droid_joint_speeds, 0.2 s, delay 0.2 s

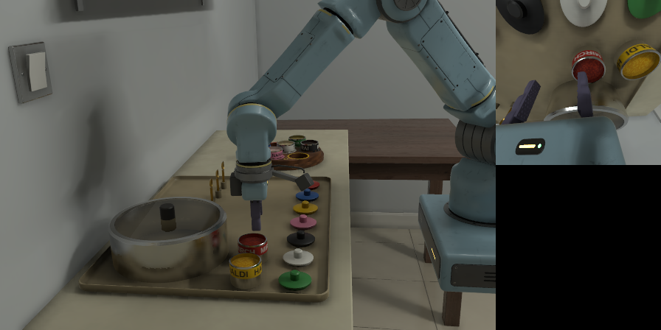R joints -37 38 -10 98 -4 52 1, 523 262 72, 0 1 -100, -11 99 1, 63. Torso joints 526. Base. Camera 369 1107 457, 18 -94 -30, -98 -18 -5

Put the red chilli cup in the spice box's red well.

[-0.07, 0.06, 0.00, -0.12, -0.03, 0.08, 0.07, 0.12, 0.000, 0.000, 0.000, 0.00]
